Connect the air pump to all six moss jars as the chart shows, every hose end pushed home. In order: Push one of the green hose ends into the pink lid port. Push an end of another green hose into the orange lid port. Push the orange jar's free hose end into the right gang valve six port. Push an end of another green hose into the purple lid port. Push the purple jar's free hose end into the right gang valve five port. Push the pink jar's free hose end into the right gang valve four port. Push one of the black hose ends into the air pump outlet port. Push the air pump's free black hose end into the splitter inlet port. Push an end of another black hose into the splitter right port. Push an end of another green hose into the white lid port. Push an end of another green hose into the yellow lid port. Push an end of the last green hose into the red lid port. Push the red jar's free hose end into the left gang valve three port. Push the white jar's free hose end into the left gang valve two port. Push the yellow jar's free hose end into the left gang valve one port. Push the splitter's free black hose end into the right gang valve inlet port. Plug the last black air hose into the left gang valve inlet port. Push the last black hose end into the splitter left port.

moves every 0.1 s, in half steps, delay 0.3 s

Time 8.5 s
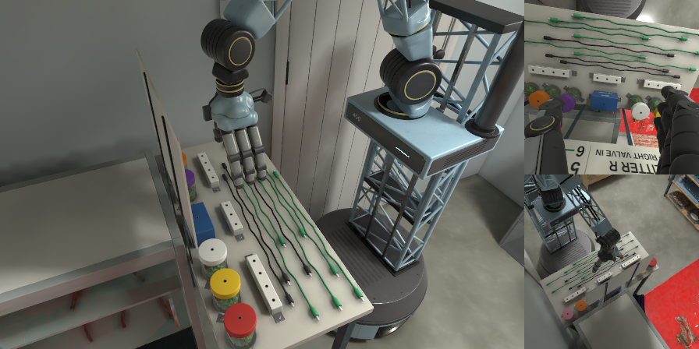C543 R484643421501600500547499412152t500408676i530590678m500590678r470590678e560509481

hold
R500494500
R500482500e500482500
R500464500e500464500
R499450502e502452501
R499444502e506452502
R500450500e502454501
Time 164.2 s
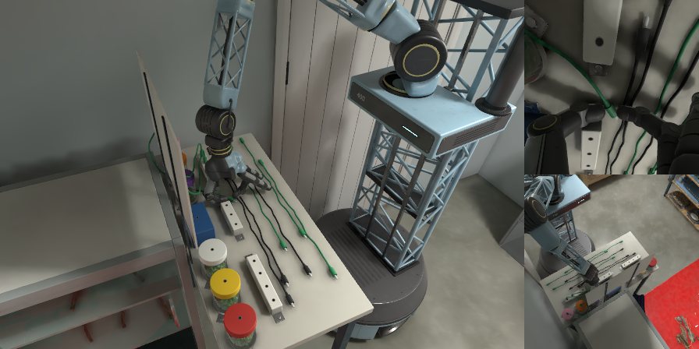C543 R478707445511599491587495550015t500479658i530625657m500517660r470621660e503541503

Rt500510494i500493506m500482489r500498502
Rt500509495i500493506m500485491r500493505
Rt500508497i500492506m500491496r500491507
Ri500492506r500492506
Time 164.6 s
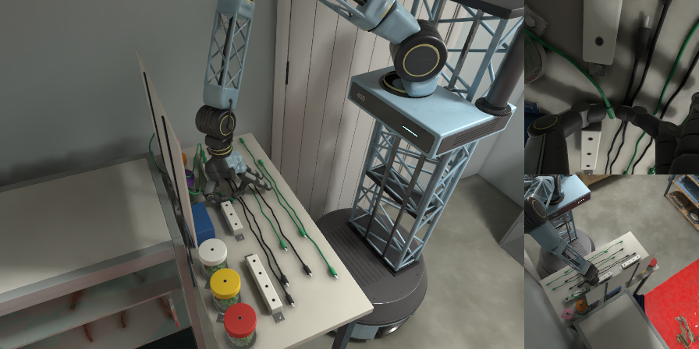C543 R478707445511599491587495550009t500480657i530624657m500513660r470621660e503541503

Ri500492506r500492505
Ri500492505r500494504
Rt500508496i500492505m500488494r500494503
R500496500502500501500t500510495i500492505m500485492r500494504
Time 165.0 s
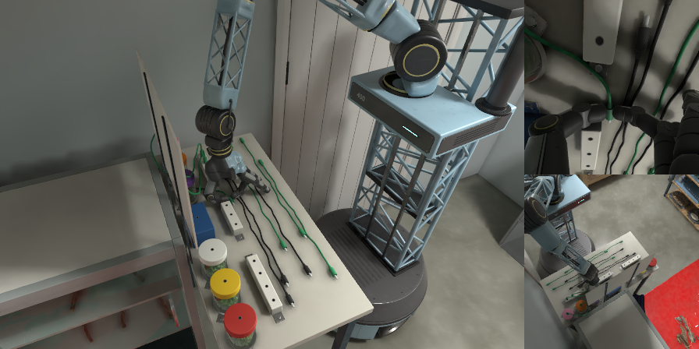C543 R478707444511599491587495550006t500482657i530615665m500511659r470613667e503541503

R497474503507498504500t500511494i500492505m500482490
R495450509515494507500t500513493i500492504m500481488r500495503
R490430518525490513500m500480487r500499500
R485426527538486519500t500512494i500496502m500482489
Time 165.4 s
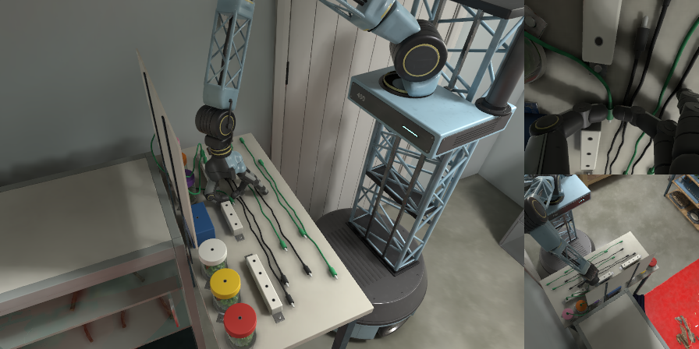C543 R478707445511599492587494550006t500482658i530608670m500511660r470605672e503540503

R482434530547484524500t500513492i500494502m500480487r500499500e551438397
R483446532550482527500t500515491m500477485r500497501e535466421
R482458536551480530500t500517490m500475483r500496502e517488436
R480466535550478534500t500517489i500499501m500474481r500496502e515498423
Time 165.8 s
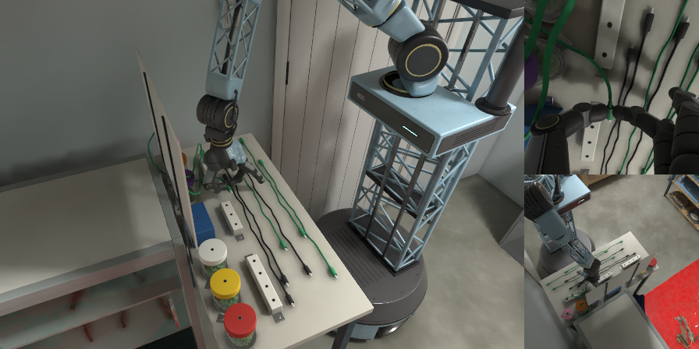C543 R476695449502600509584493554005t500482658i530600674m500511660r470601674e512527491

R484474530549476537500r500496502e516504402
R489482528546476541500r500497501e515516391
R489492528542476544500e505534392
R491500527539476547500e493554394
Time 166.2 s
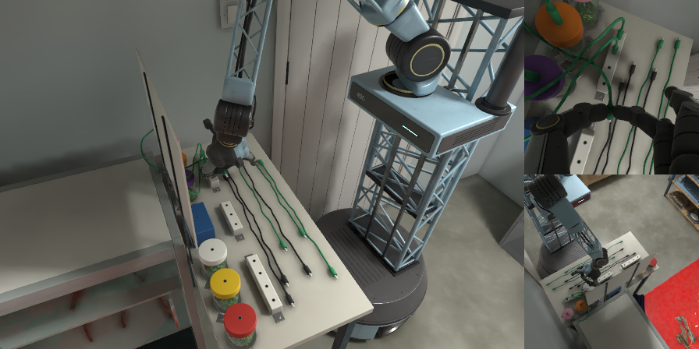C543 R472685457480590540577490563005t500483658i530595676m500511660r470598675e517522476

R492506525536476550500
R492508525533478551500
R489512526530478550500
R487518525527480547500
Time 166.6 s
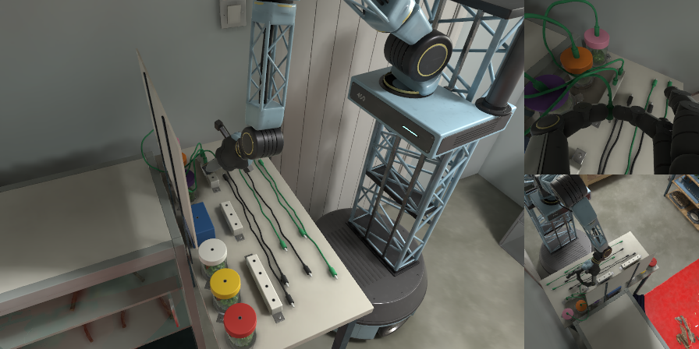C543 R469683463449565556568491572005t500483658i530594677m500511660r470594676e519527456

R483530526524484542500e475630410
R477538526520486536500e480632422
R473540523514488528500
R476536521508492520500
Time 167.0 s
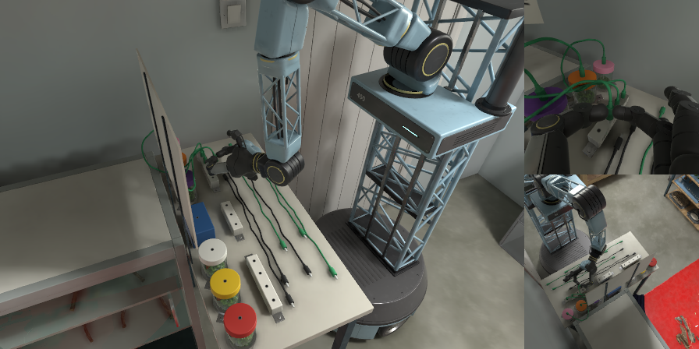C543 R466684469424532557559497581005t500483658i530594677m500511660r470595676e514547438

R485522514t500516490m500476483r500499500
R494510504503498505500t500514491i500499500m500478485
Rt500511493m500482489r500498501
R502500501500500500500t500508495i500498501m500487492
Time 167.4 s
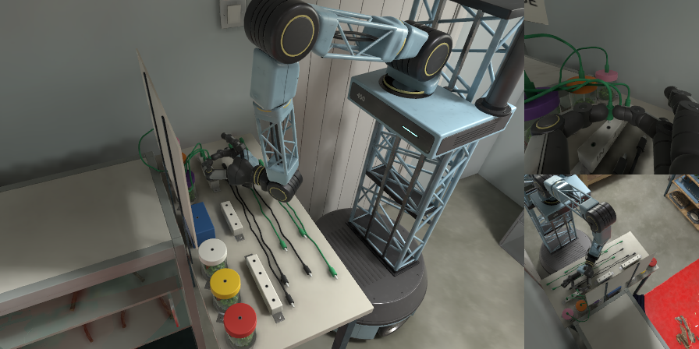C543 R460691473416510553553500585005t500483658i530594677m500511660r470595676e510569427

Ri500499500
Ri500501500r500501500
hold
hold
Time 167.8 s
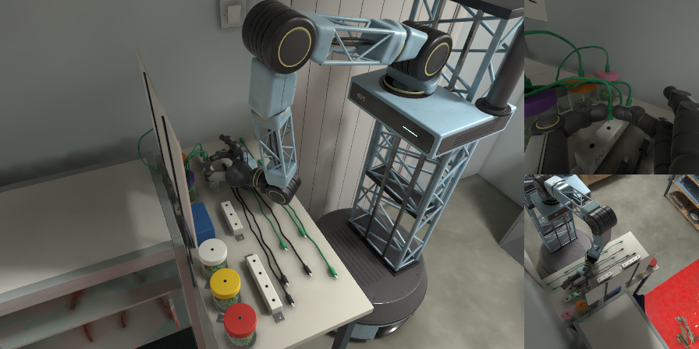C543 R460692474415508552552500585005t500483658i530593677m500511660r470593677e509571427

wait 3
R498508499
R496514499
R498516499
R500512500
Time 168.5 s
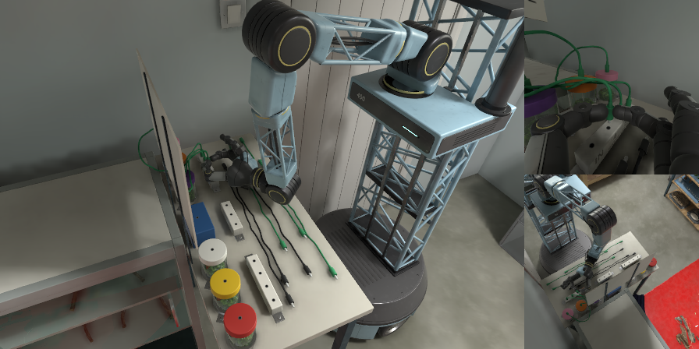C543 R460692474415508552552500585005t500483658i530594677m500511661r470594677e509571427

R500508500
R498508499
R500508500
R500510500t500509495m500485491r500501499
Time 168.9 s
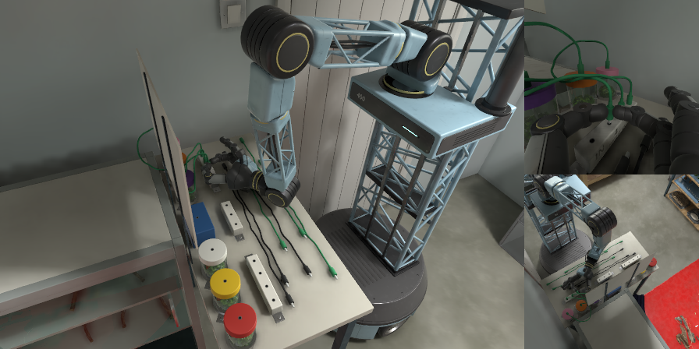C543 R459695474415508552552500585005t500483658i530594677m500511661r470594677e508574426

Rt500511494m500483489
Rt500512493m500480487
Rt500514491m500478485
Rt500515490m500476483
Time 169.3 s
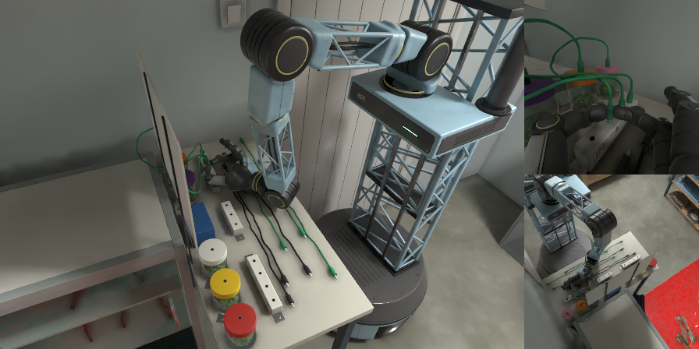C543 R459697474415508552552500585005t500483658i530594677m500511661r470594677e508576426

Rt500517489m500474481
hold
R500506500
R503510499
R503514499
R503518499
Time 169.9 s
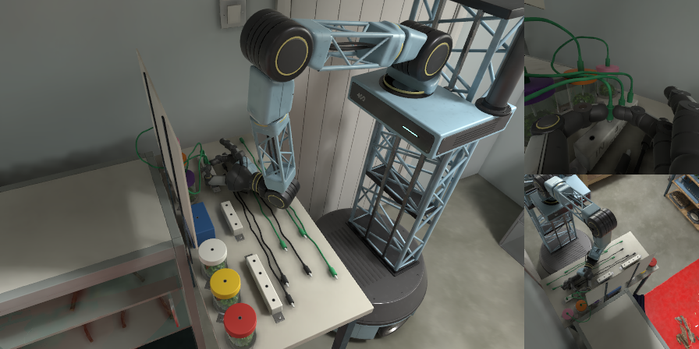C543 R459697474415508552552500585005t500483658i530594677m500511660r470595676e508576426

R503520499
R503518499
R503516499
hold
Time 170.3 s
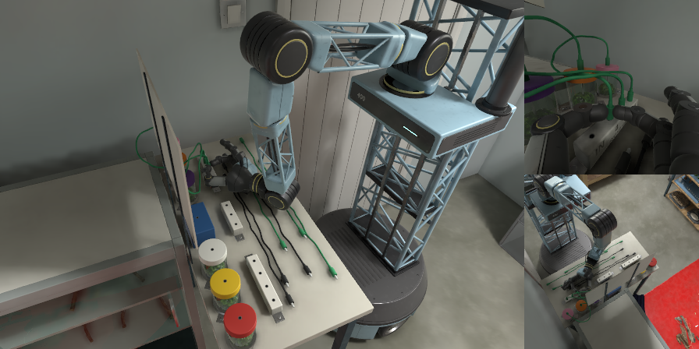C543 R459698474415508552553500585005t500483658i530594677m500511660r470595676e507577426

R501514498
hold
hold
R503504499t500509495m500486492
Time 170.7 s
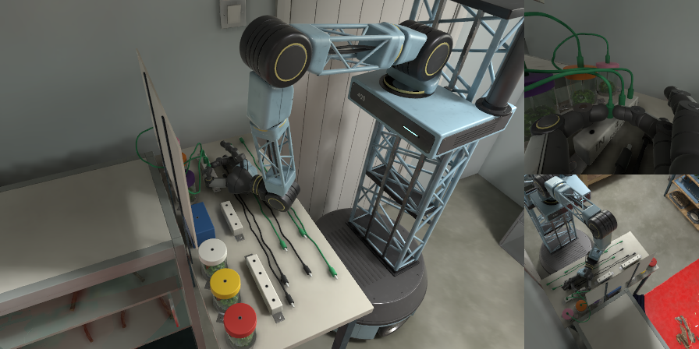C543 R460699474415508552553500585005t500483658i530594677m500511660r470595676e507579426

R503498497t500499500m500499500
R505496497m500501500
R508494494t500499500
R521486482499502496500t500498500m500501500
R535478465495506490500t500497500i500509496m500504500r500508496
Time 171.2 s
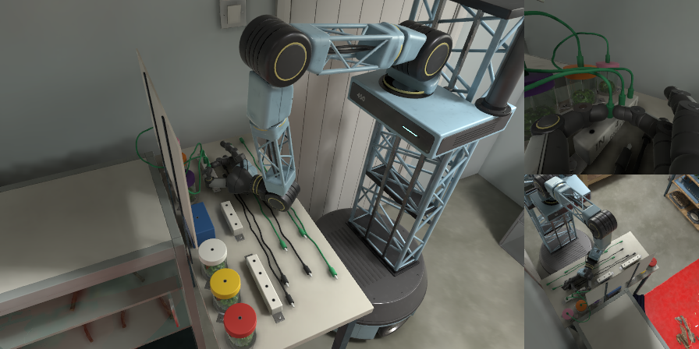C543 R460699474415508552553500585005t500483658i530594677m500511661r470595676e507578426

R554470444489510484500t500495500i500517491m500507500r500519490
R566468429484512478500t500493500i500517490m500510500r500520488
R572472412477518469500t500495500i500515490r500518488
R575478403471522461500i500513490r500512491
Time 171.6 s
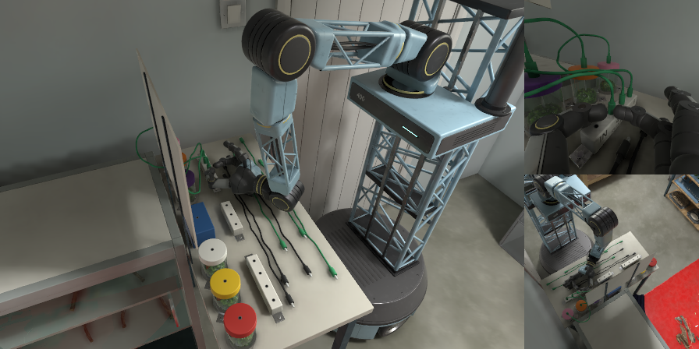C543 R464697470416512553554500584008t500481658i530596676m500513661r470596675e510573425

R572484398468524458500i500512491m500501499r500508493
R570488399464524456500m500500499r500504496
R567490400461524458500i500504496e511422567
R568492403459524459500r500502498e502436570
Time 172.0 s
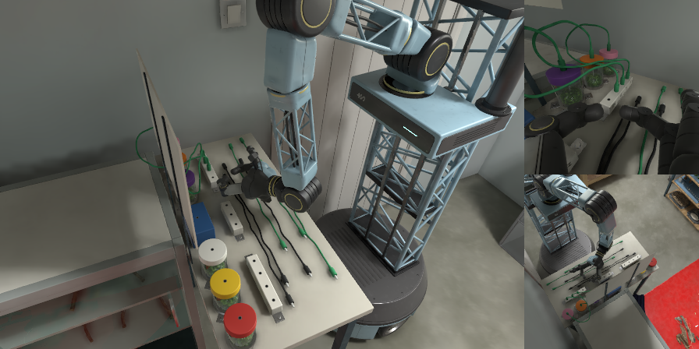C543 R479691453428536559563500578023t500475658i530616664m500522661r470620661e517552428

R568496403456524460500i500501499e495452570
R569498401456522460500e492464569
R572502404454522461500e483478568
R572504404453520463500e477488568
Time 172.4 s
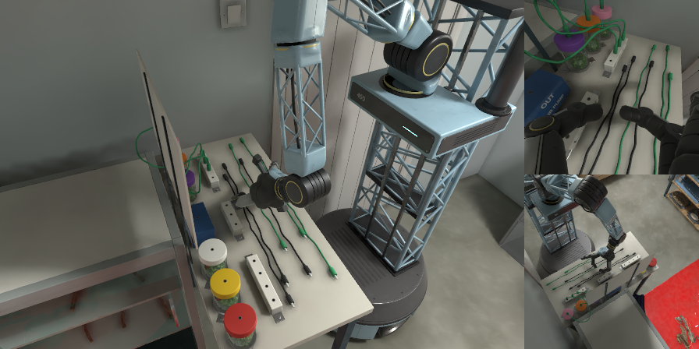C543 R494690432452569555575499567024t500475658i530623658m500522660r470624657e520536439

R573508406451520465500
R574512407451520465500
R572516410451518469500
R566522417453518471500
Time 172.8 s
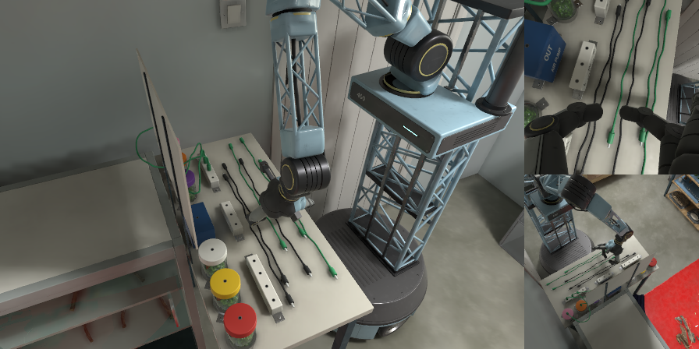C543 R509690411479591535583498555024t500475658i530625657m500522660r470624657e518531451

R557530431460516476500
R546538444467512480500
R535540459473508487500
R524534472480506489500
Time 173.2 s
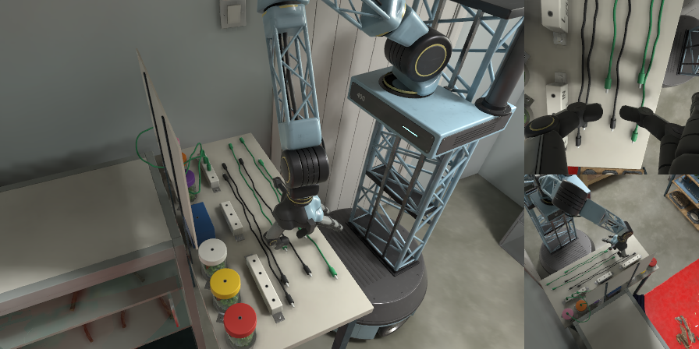C543 R525693392502600505589496545024t500475658i530625657m500522660r470624657e512534460

R513520485
hold
hold
hold
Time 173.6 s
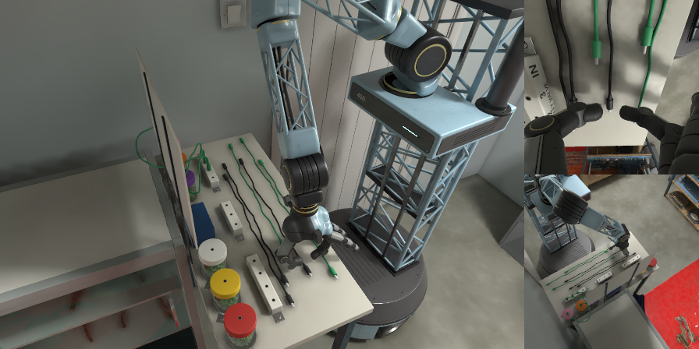C543 R533700383512598487592494539024t500475658i530624657m500522660r470624657e507541461

R497512501499498502500
R498524499501496503500
R499528497503496503500
R498522499503496503500
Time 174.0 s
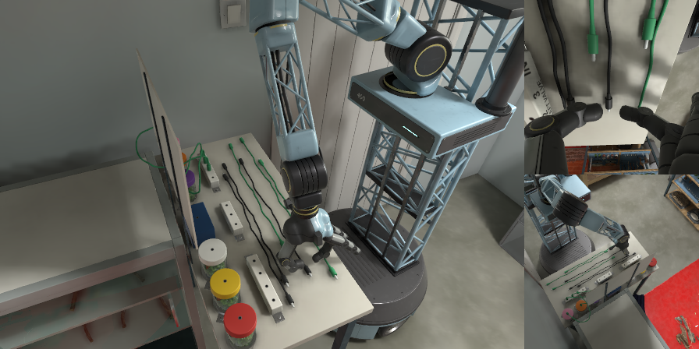C543 R533701382513598485592494539024t500475658i530624657m500522660r470624657e507542461

R499514502
R500508500
hold
hold
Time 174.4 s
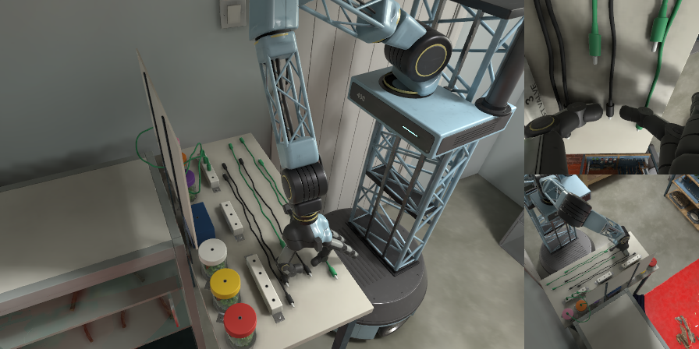C543 R533706382511599487591495541024t500475658i530624657m500522660r470624657e507544456

hold
Rt500504500m500497500
Rt500506500m500495500
hold
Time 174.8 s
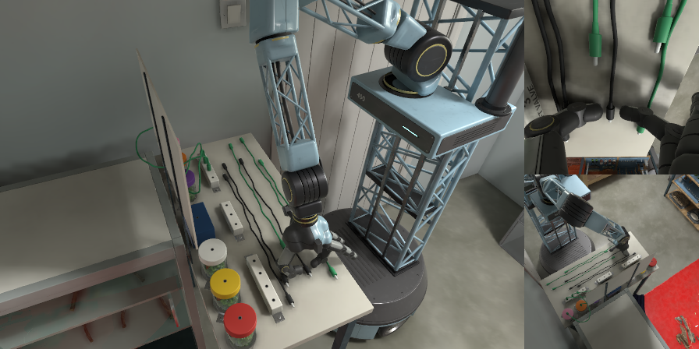C543 R533707382511599487591495542024t500475658i530624657m500522660r470624657e507545455

Rt500504499m500495500
Rt500503500m500495500
Rt500503500m500495500
Rt500503500m500495500
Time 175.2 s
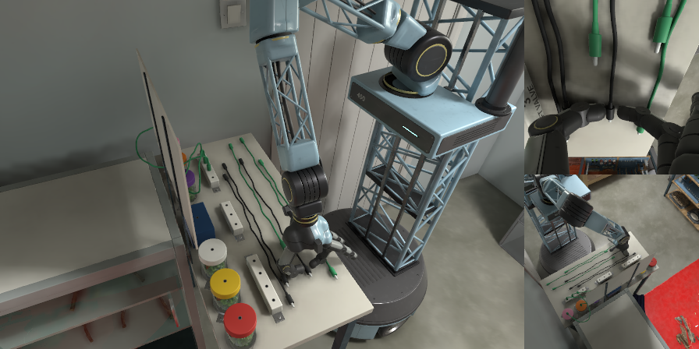C543 R533707382511599487591495542015t500480658i530624657m500518660r470624657e507545455

Rt500504499m500495500
Rt500502498i500499501m500496498r500499501
Ri500496503m500496497r500498502
Rt500503498i500495504m500494497r500497503
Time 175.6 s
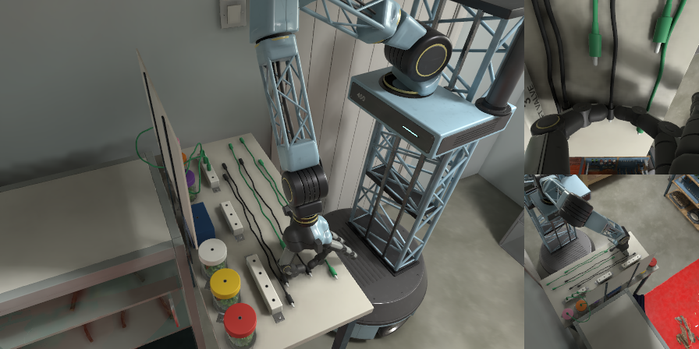C543 R533707382511599487591495542007t500482658i530624657m500513660r470624657e507545455

Ri500495504r500496504
Rt500504499i500497503r500495504
Rt500504498i500497503m500494497r500495504
Rt500505498i500496503m500493497r500495504
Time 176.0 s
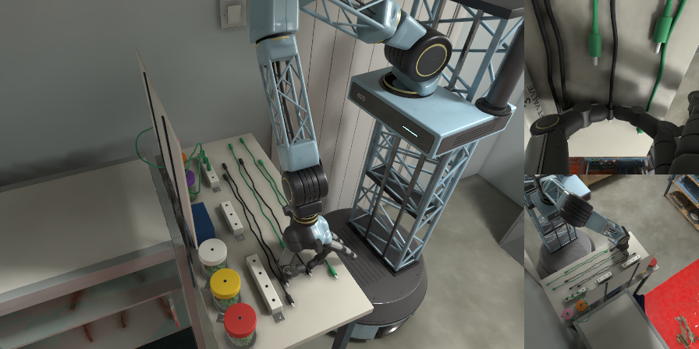C543 R533707382511599487591495542006t500482658i530620660m500512660r470622659e507545455

R502488501500498500500
R506464500500492500500t500506497m500491495r500497502
R513436500502486501500i500498502m500490495r500497502
R519414500503478503500
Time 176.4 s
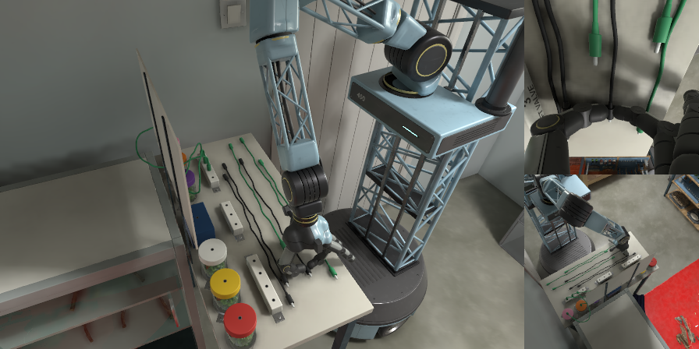C543 R533707382511599487591495542005t500483658i530616664m500512660r470617664e507545455

R528400499505468504500t500507496i500497502m500489493r500498502
R537392498505458504500t500508496i500499500m500488493r500497502
R543388498505452504500
R546388496507448504500t500509495i500497502m500487492
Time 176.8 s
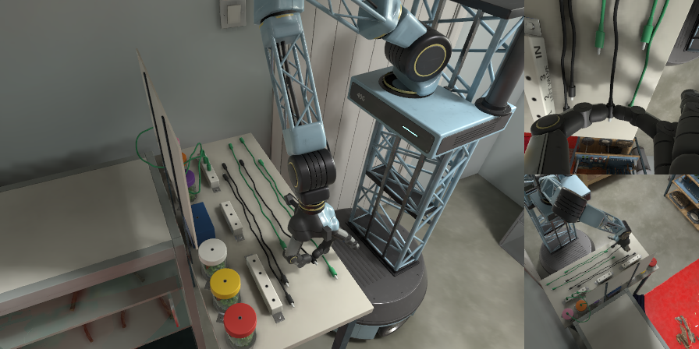C543 R536693382511599490585496553005t500483658i530614666m500512660r470614666e509538461

R547392497506446506500m500486491r500498501e525462527
R548394495504446506500
R547392497504446506500t500510494i500497502m500484490r500497502
R549392498504446506500
